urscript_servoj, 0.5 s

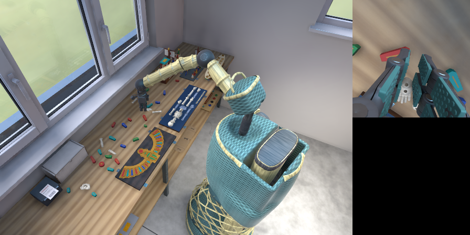R joints 118 7 46 80 -51 -60 8, 839 63 80, 2 1 -100, 69 -72 1, 16. Torso joints 523. Base. Camera -247 773 1348, 49 -48 -73, -69 -72 1
servoj([2.0535, 0.1200, 0.8059, 1.3887, -0.8925, -1.0534, 0.1332])
rq_move(218)
set_torso([0.523])
set_base([0.000, 0.000, 0.0000])

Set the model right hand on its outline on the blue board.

servoj([2.1356, 0.3377, 0.7822, 1.6855, -1.0122, -1.0017, -0.1138])
rq_move(227)
set_base([0.000, 0.000, -0.0001])
